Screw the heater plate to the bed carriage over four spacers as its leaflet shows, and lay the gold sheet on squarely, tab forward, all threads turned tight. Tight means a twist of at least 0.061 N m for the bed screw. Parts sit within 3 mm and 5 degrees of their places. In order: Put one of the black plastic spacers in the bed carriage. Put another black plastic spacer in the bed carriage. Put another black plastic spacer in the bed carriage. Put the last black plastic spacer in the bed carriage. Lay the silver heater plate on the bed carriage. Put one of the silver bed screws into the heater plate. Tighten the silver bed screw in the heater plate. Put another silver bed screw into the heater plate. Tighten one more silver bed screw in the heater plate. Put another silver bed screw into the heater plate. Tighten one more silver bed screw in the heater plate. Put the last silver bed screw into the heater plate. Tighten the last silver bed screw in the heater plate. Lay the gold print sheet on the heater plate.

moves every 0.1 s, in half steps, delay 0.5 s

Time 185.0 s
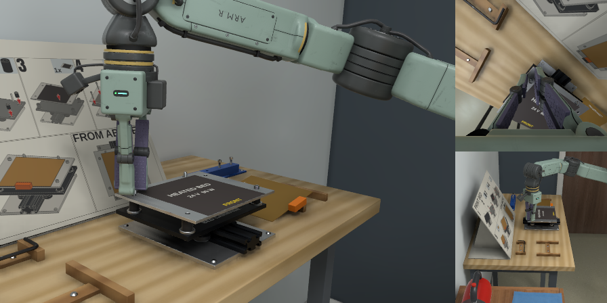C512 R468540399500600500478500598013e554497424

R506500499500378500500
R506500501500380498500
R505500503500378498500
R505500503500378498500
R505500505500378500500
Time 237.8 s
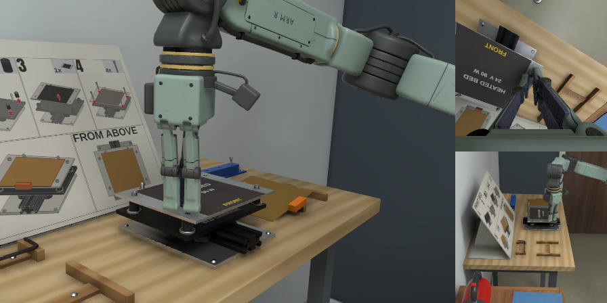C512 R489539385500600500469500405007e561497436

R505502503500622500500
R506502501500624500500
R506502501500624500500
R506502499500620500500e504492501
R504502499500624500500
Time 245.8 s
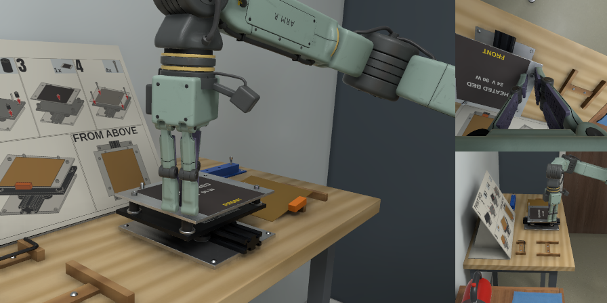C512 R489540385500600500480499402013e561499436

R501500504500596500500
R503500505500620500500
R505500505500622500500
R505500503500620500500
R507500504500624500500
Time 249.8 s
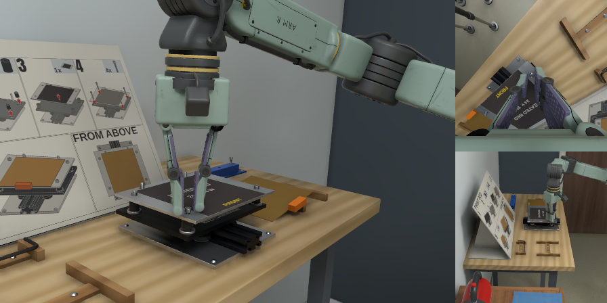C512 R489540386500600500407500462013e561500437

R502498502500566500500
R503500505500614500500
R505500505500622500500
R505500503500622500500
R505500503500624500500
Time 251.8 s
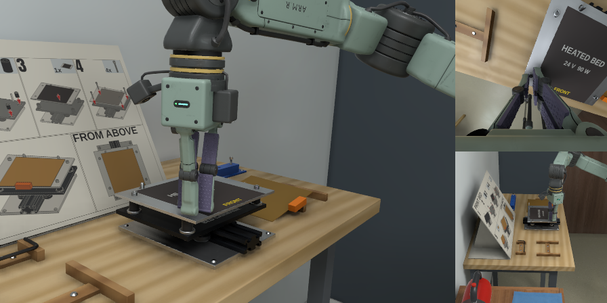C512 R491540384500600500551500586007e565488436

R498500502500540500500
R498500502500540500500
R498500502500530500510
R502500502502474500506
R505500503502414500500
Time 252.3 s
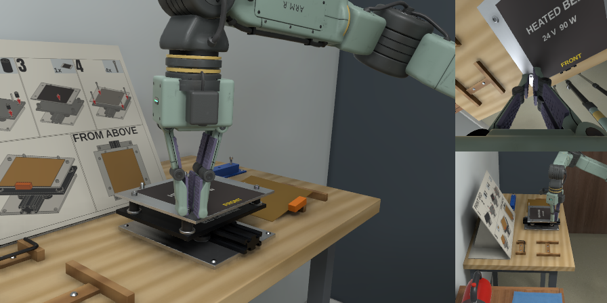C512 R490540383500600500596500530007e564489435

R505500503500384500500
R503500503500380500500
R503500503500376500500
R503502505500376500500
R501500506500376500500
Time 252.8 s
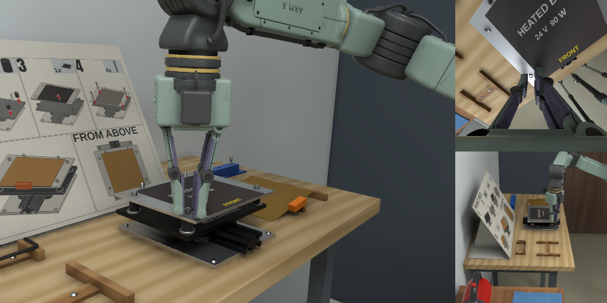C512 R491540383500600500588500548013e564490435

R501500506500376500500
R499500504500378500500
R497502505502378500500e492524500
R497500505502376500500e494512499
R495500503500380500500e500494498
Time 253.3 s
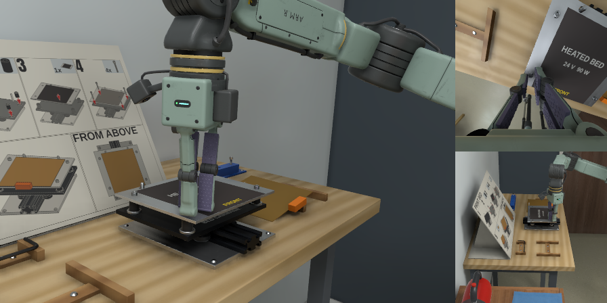C512 R491540385500600500506500600013e563496438

R495498503500378500500
R494500501502378500500
R494502501502376500500e495502495
R494500499500380498500e499488494
R494498499500380500500
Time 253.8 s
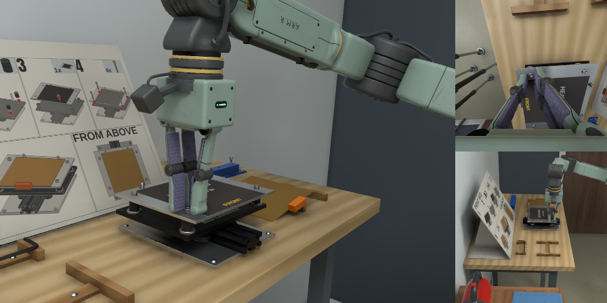C512 R491540386500600499412500548013e562499438

R495500495500376500500
R497502495500378500500
R497500495500384500500e497492493
R498500498502428500500
hold
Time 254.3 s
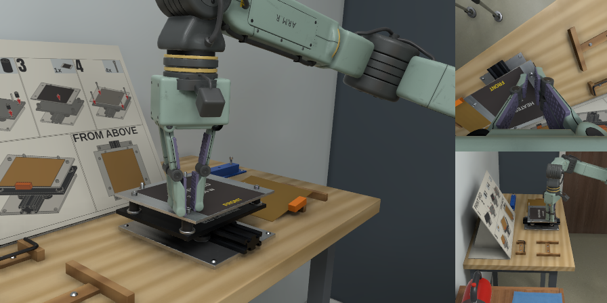C512 R489540386500600500418500443013e561499437

hold
hold
R502498502498550500487
R501498504498600500500e510478502
R503500505500620500500
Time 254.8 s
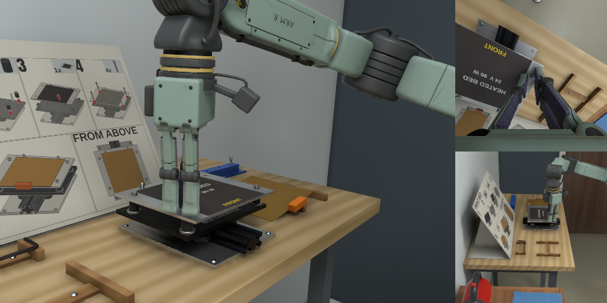C512 R489540385500600500482500402013e561499436

R505500503500620500500
R505500503500622500500
R505500503500622500500
R506500501500624500500
R506500501500622500500
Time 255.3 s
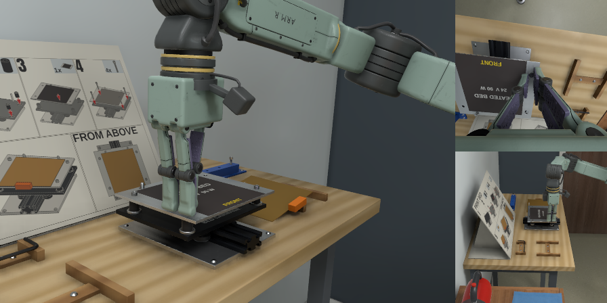C512 R489540385500600500431500427008e562495436

R506500499500624500500e506486499
R505500497500624500500e502496500
R505500497500624500500
R503500497500620500500e498502500
R501500496500622500500e496506499
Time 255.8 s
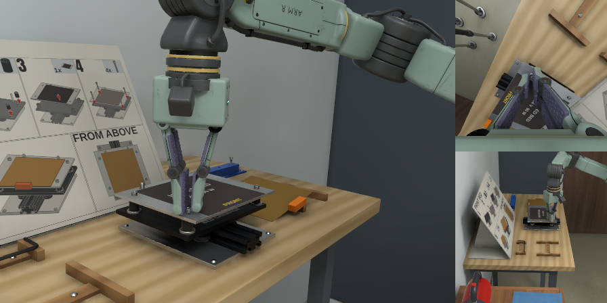C512 R491540386500600500408500540007e565489436

R501500496500624500500e498500498
R499500496500622500500e497502497
R497500495500618500500
R498500498500590500500
R498500500500562500500e500496498
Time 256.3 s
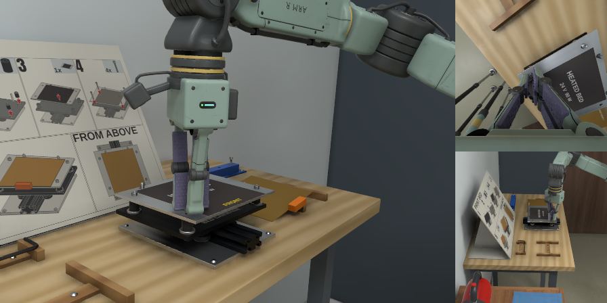C512 R491540385500600500486500599007e565489436

R498500500500544500500e495514503
R498500500500540500500e493518503
R498500500500540500500
R498500502500546500500
R496500501500572500500
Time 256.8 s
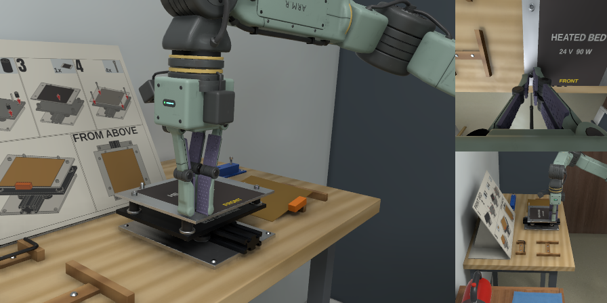C512 R491540383500600500571500570007e565488435

R496500501500588500510e497502497
R500500502502522500506e493522505
R504500501500434500500
R506500501500386500500
R503500503500376500500
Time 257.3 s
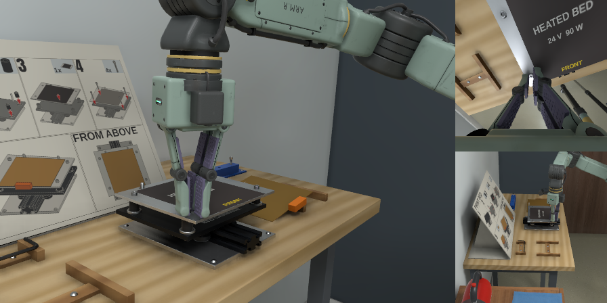C512 R490540383500600499594500535007e564488435

R503502505502378500500
R503500505500376500500
R503500505500378500500
R501500506500376500500
R499502506500378500500
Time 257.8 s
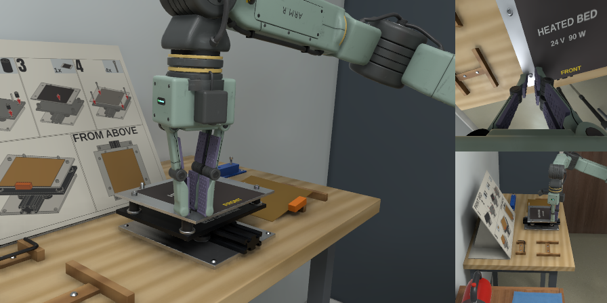C512 R491540384500600500567500574013e563494437

R497500505500376500500e496506499
R495500505502376500500e500496498
R495500503502380500500
R496500501500378500500
R494500501500376500500e495506497
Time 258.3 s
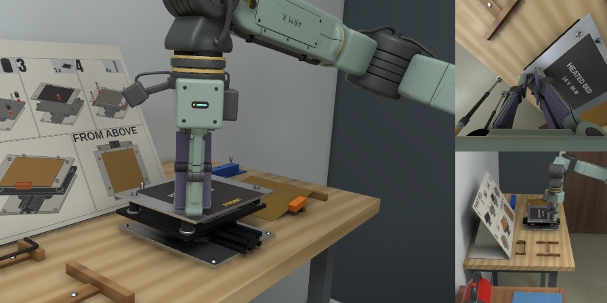C512 R491540385500600499463500593013e562499438

R494500501500378500500e499490496
R494498499500380500500
R494500499500378500500
R495502497500376500500
R497500495502378500500e499490494
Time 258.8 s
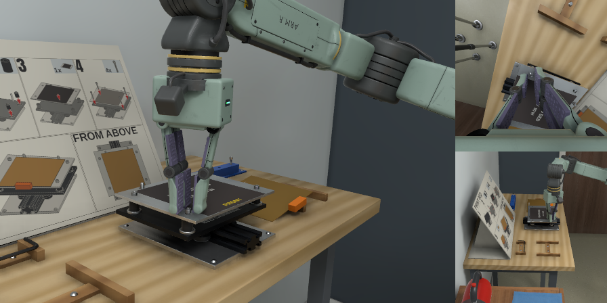C512 R490540386500600500400500505013e562500438

R497498495502394500487
R500498500500480500500
R502502502500568500500
R503502505500614500500
R505500505500622500500
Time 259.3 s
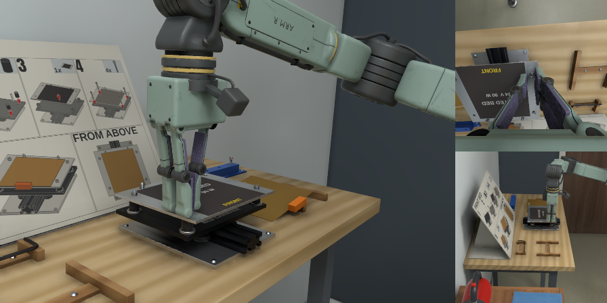C512 R489540385500600499452499412013e561500436

R505500505500624500500
R505500503500622500500e514472503
R506500501500622500500
R506500501500622500500
R506500499500624500500
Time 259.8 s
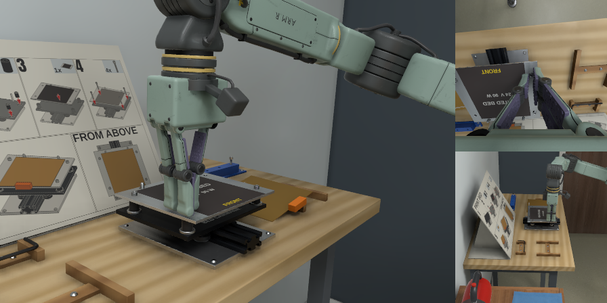C512 R489540386500600500417500444007e562496437

R505500497500622500500
R505500497500622500500e502498500
R503500497500616500500
R500500498500586500500
R500500498500558500500e496508501
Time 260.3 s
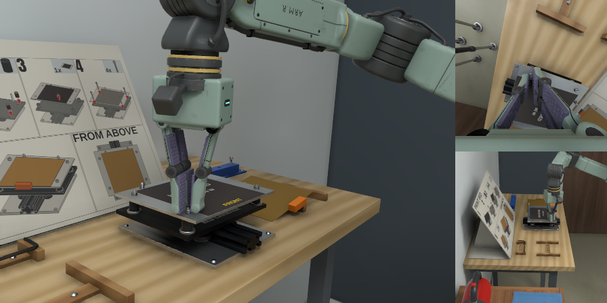C512 R491540386500600500414500551007e565489437

R500500500500544500500e493520505
R500500500500542500500
R500500500500540500500
R500500500500546500500
R498500498500572500500
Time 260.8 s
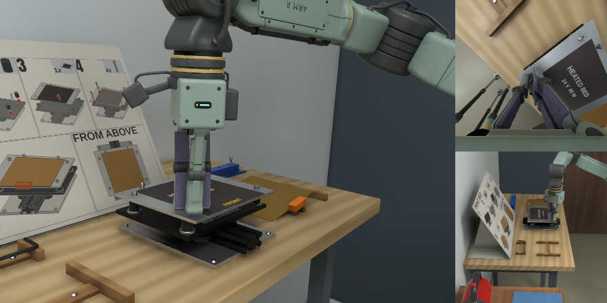C512 R491540385500600500485500599007e565488436

R497500497500604500500e497502497
R497500497500618500500
R495500497500622500500e495502495
R494500499500624500500e493504494
R494500501500608500510
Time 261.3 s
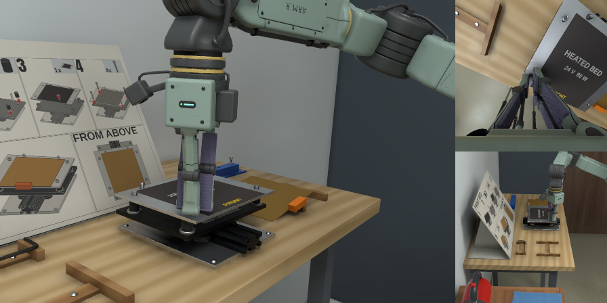C512 R491540384500600499532501595007e565488436

R500500502500524500506
R503500503500434500500
R505500503500386500500
R503502503500376500500
R503500503502374500500
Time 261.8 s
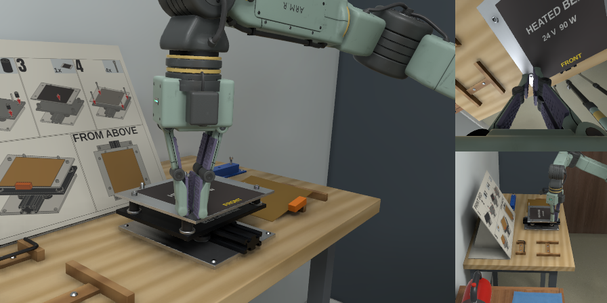C512 R490540383500600500598500519007e564488435

R503500503500376500500
R503500507500376500500
R501500506500378500500
R499500506502378500500e491526502
R497500503500378500500
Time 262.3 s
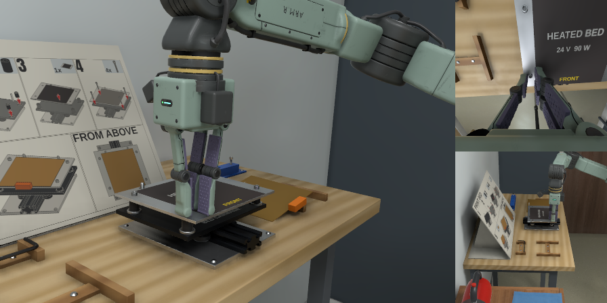C512 R491540384500600500549500587013e563493437

R495502505500380500500
R495502505500378500500e500494498
R495500503502376500500
R496498501502376500500
R494500499500380500500
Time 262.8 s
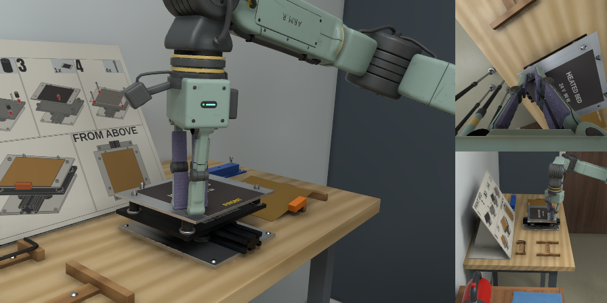C512 R491540385500600500442500582013e562499438

R494502499500380498500e499496496
R494500499500378500500e499486494
R495498497500378500500
R495500495500376500500
R497500493502386500500
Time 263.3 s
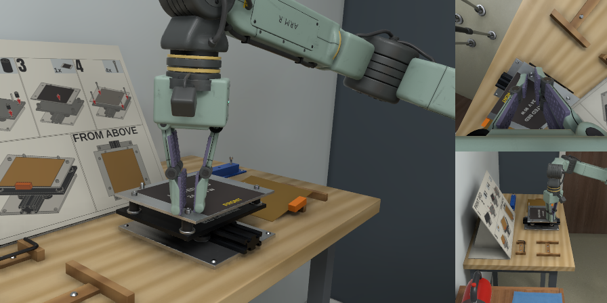C512 R490540386500600500401500484013e561500438

R499500496502428500500
R500500498500472500500
hold
R500500500500500500500
R500500500500508500487
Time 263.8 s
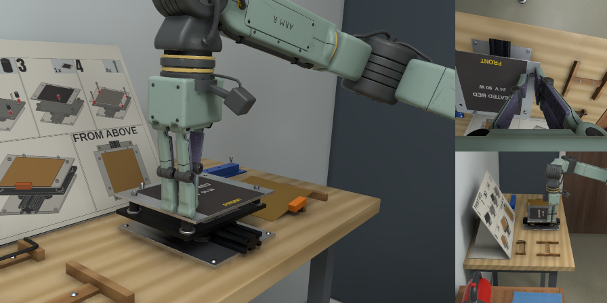C512 R489540385500600500469500405013e560500436

R500500502500550500500
R501500506500594500500
R503500507500616500500
R505500505500622500500
R505500503500624500500
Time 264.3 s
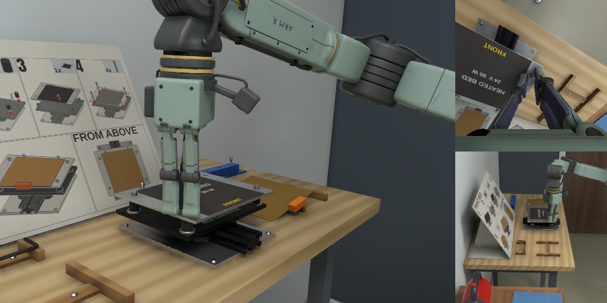C512 R489540385500600500479500402013e560501436

R505500503500622500500
R506500501500622500500
R506500501500622500500
R506500499500620500500
R505500497500624500500
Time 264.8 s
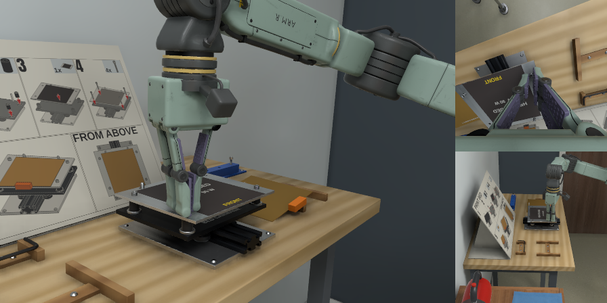C512 R489540386500600500406500465007e562497437

R505500497500622500500
R503500497500622500500
R501500496500620500500e498498498
R501500496500624500500
R499500496500624500500e497500497
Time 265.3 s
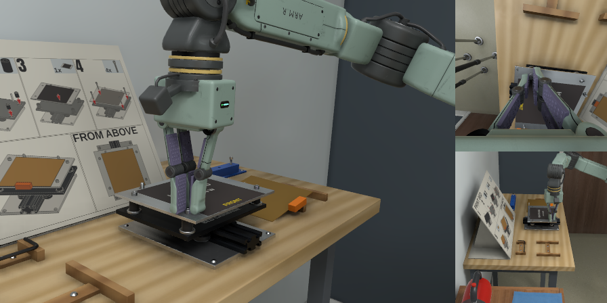C512 R491540385500600499427500569007e565491437

R497500495500624500500e495506497
R497500497500624500500
R497500497500616500500e497496493
R496500499500590500500e494508499
R498500502500560500500
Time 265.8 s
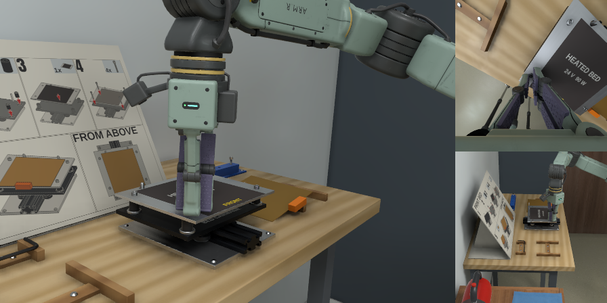C512 R491540384500600500530500595007e565488436

R498500502500542500500
R498500502500540500500
R498500502500540500500
R498500502500530500510
R501500504500474500506
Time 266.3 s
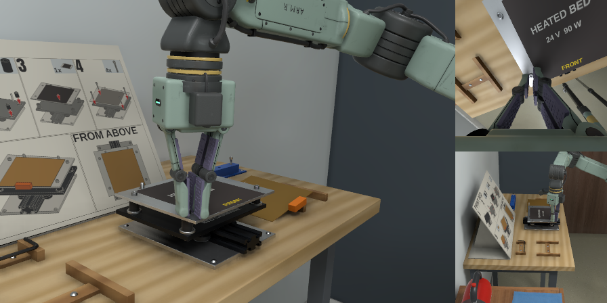C512 R490540383500600500593500537007e564489435

R503500505500414500500
R503500505502384500500
R501500504502378500500
R499500504500378500500
R497500503500376500500
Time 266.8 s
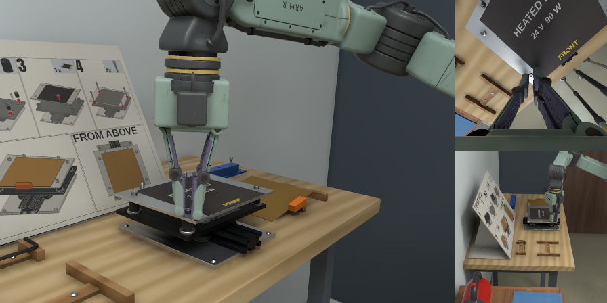C512 R490540383500600499598500519012e564488435

R496500501500378500500e489530502
R496500499500378500500
R497502497502378500500
R497500497502378500500
R499500496502380500500
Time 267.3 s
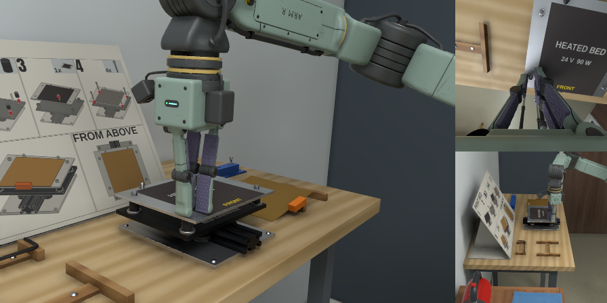C512 R490540385500600500527501596013e563494437

R501500494500378500500
R503500495500378498500e502492498
R503500497502380500500
R505500497500376500500
R506502499500376500500e501508504
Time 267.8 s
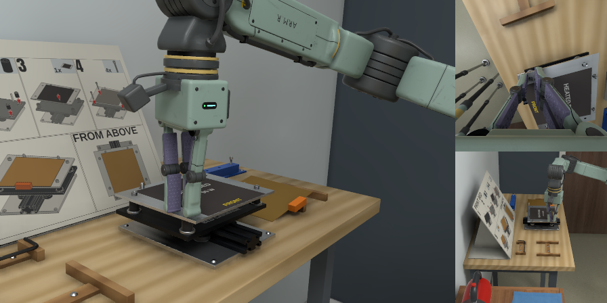C512 R489540384499600500426500567013e561499436

R505500503500376500500e505490503
R505498503502378500500
R505500505500378500500
R503502507500394498487
R500500502500478498500
